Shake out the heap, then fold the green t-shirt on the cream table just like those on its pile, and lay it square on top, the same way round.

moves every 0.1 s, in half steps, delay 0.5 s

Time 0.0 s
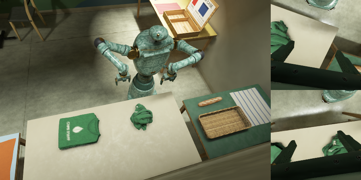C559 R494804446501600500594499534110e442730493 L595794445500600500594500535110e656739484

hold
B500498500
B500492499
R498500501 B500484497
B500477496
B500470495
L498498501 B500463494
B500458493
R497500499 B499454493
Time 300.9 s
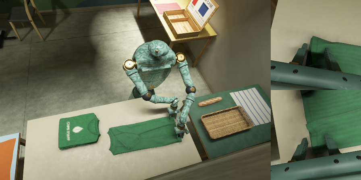C559 R624868385511585448402500479045e548801412 L634869336511585448402500479046e649796428

L500504500
R500504500 L500504500
hold
hold
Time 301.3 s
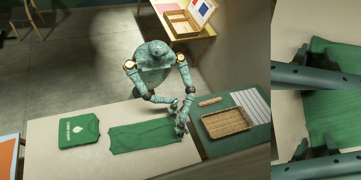C559 R624869384511585448402500479045e548802413 L634870336511585448402500479046e649797428

R500502500 L501504502
hold
hold
R500502500502500499494 L498504501502500499494
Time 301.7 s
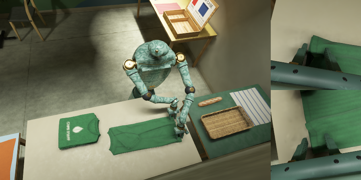C559 R624870385511585448402500479045e548802413 L634870336511585448402500479045e648797428

R498502501
R496502500500500500489 L498502501502500499493
R495502499 L497502499
R496502498500500500493 L497504499500500500493
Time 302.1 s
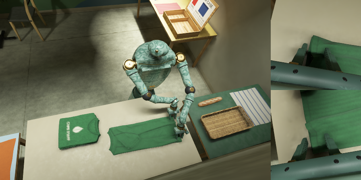C559 R624870385511585448402500479045e548802413 L634870336511584448402500479046e648797428

R496502498 L496502500
R496502498502500499494 L496502500500500500494
R495502499
R495504499500500500494 L497504499502500499493
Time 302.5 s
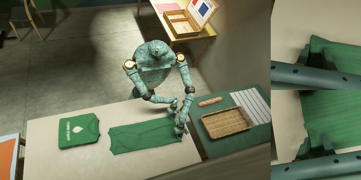C559 R623869385511585448402500479032e548802413 L634870336511585448402500479033e648797428

R495504499 L496502500
R495502499500500500495 L496502500500500500495
R493502497 L496504498
R493504497 L496504498
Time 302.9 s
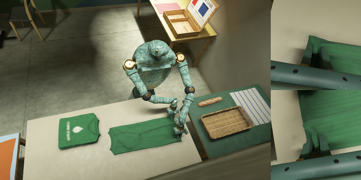C559 R623869384511585448402500479019e547802412 L633870335511584448402500479020e647797428

R495504499 L495502499
R495502499
L496504500
R497504499
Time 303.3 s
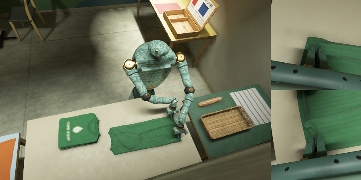C559 R622869384511584448402500479008e546802411 L632870335511584448402500479007e647797428

L498502501
hold
hold
R500502500 L501502502
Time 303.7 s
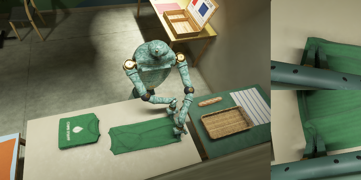C559 R621869384511584448402500479008e545802411 L631870335511584448402500479007e646797428

R500500500501500502516 L503500501503500501516
R503496501 L505496501
R504494502502502503528 L506492499501498502512
R505494504 L508492498499498503500
R505496504500500504508 L506494494499500505508
R504498507 L507498491
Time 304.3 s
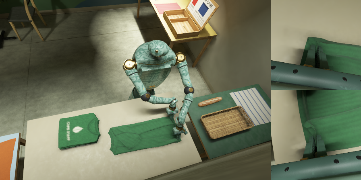C559 R621869384511584448402500479008e545802411 L631870335511584448402500479007e646797428

R503498510498500504503 L507500489500500504503
R501498509498500504500 L505498490
L505498492499500503500
L502498496
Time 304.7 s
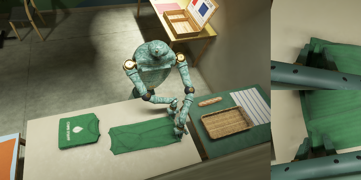C559 R622869384509585448402498479036e547802412 L632869335510585448402499478035e647797428

hold
hold
hold
hold
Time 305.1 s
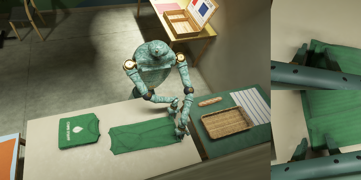C559 R622868386507585448402495479047e549802413 L634869332507585448402495479046e645797427

hold
R501502502 L500502500
R501508502 L500508500
R499510503 L498510501
R498506501 L498508501
R500504500 L501506502
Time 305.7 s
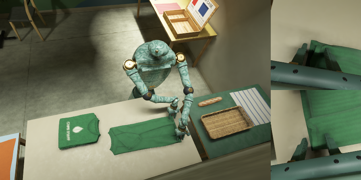C559 R622868386507585448402495479047e549802413 L634869332507585448402495479046e644797427

R500504500 L501508502
hold
hold
R500506500
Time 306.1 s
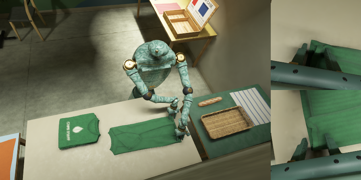C559 R622870386507585448402495479047e549802414 L634870332507585448402495479046e643798427

hold
R498504501
hold
hold
L499504503
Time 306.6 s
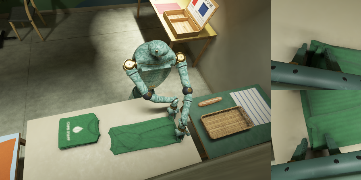C559 R622870386507585447402495479047e549803414 L634871332506585448402494479046e642798427

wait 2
L500506500
R500506500501500502500 L500506500501500502500
R500506500500500504500 L501506502500500504500
R500506500501500506500 L501506502499500505500
